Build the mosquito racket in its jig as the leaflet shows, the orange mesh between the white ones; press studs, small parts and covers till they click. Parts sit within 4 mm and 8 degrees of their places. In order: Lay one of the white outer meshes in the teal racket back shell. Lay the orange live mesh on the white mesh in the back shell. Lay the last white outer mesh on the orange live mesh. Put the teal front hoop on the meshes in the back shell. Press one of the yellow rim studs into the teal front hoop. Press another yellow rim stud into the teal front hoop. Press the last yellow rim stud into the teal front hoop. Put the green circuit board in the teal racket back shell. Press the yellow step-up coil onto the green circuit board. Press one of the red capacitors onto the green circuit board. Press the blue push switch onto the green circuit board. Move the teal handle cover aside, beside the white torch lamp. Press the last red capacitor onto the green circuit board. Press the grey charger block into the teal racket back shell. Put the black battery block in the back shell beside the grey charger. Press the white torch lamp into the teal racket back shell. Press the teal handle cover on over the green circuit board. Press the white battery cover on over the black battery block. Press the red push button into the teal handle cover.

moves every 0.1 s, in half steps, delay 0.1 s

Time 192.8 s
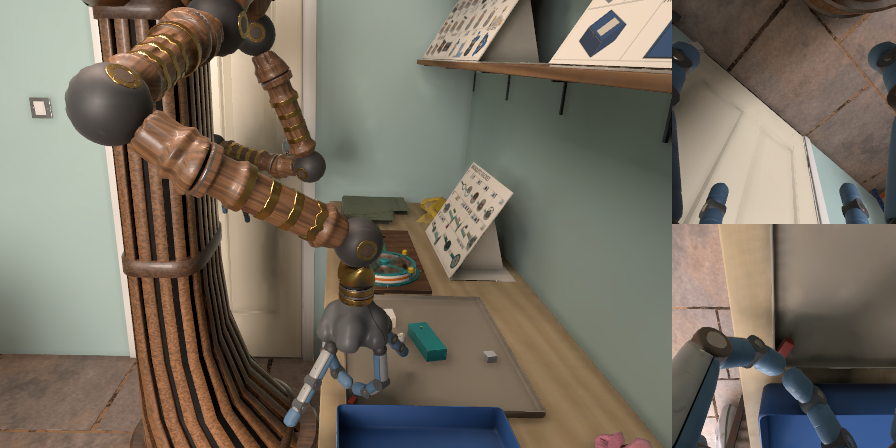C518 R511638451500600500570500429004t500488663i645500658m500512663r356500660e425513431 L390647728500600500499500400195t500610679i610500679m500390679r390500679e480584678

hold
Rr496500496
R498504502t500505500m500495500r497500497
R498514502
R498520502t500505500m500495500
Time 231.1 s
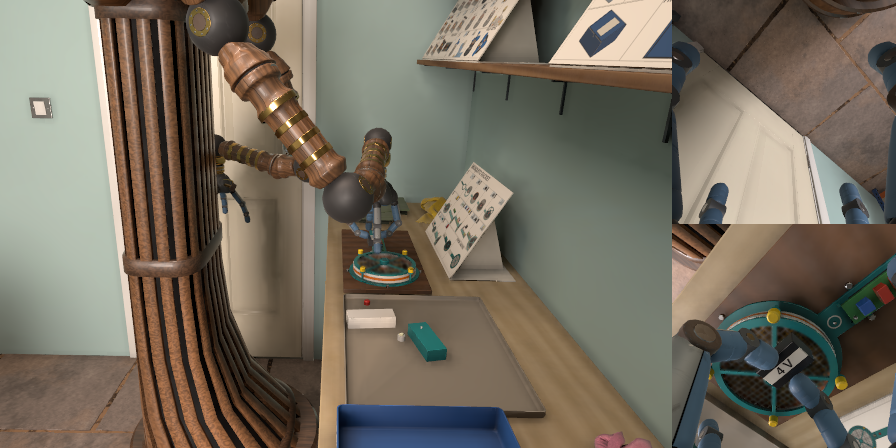C518 R531623616499600493600501503023t500479663i624500673m500522663r372500672e508567517 L390647729500600500499500400195t500610679i610500679m500390679r390500679e480584678

R514496604502502496500e560456591
R516496606502502498500e541464597
R516496606502502498500e527470602
R516496605502502498500e519468603
R516496605502504498500e514466604
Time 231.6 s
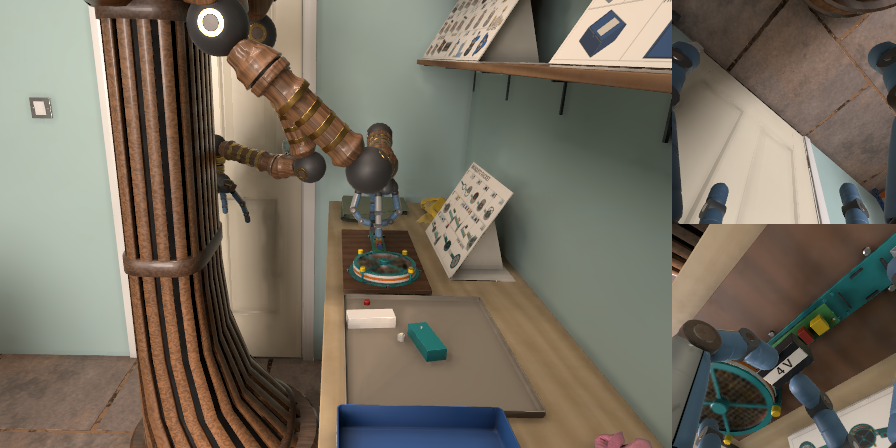C518 R535624646499600491600501500023t500479663i624500673m500522663r372500672e520558546 L390647729500600500499500400195t500610679i610500679m500390679r390500679e480584678

R515502602e508464604
R514522588502502496500e498472592
R512542570e487482575
R508548537
R507538511
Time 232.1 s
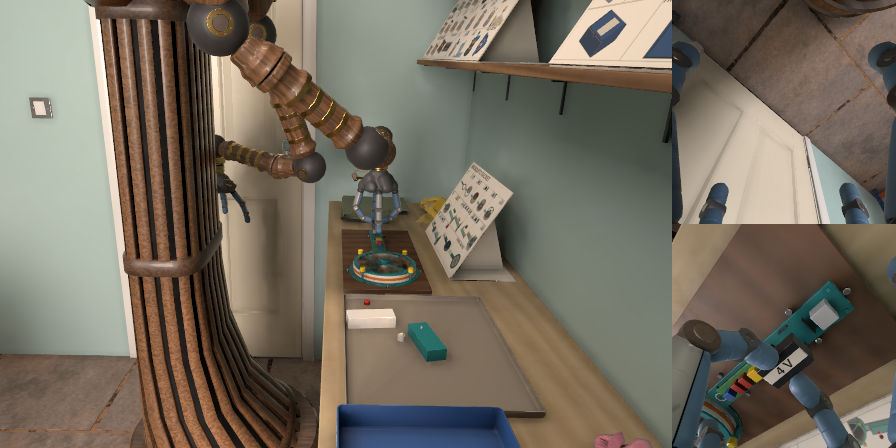C518 R537631669499599490600501498023t500479663i624500673m500522663r372500672e520550573 L390648729500600500499500400195t500610679i610500679m500390679r390500679e480584678

R504520498
R502506496
hold
hold
hold
